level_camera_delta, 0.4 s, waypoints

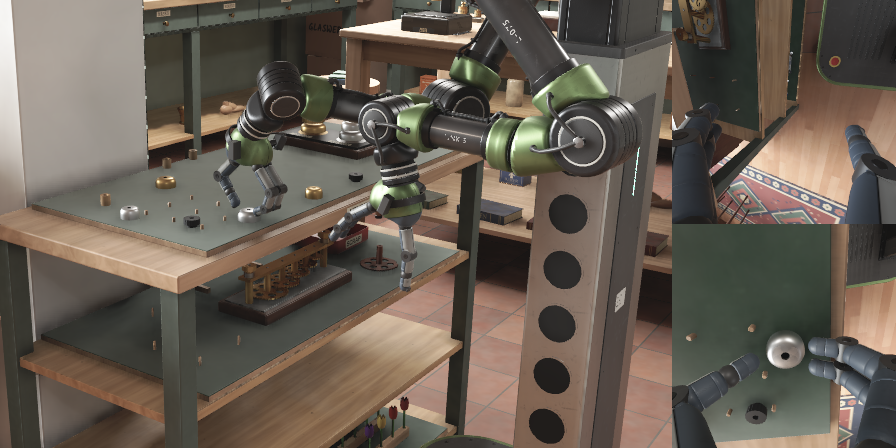R -140 537 1702, -1 100 0, 80 1 -60, 45, tips 0 -32 130, 12 31 131, -12 31 131. L 75 574 1580, -31 92 23, 74 39 -55, 126, tips 0 75 145, 12 -74 147, -12 -74 147. Base. Camera 565, 1 31 95, 100 -3 0

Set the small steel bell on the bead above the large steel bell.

R500517500500500500498t500502500i500498500m500498500 L500500500 B500500500
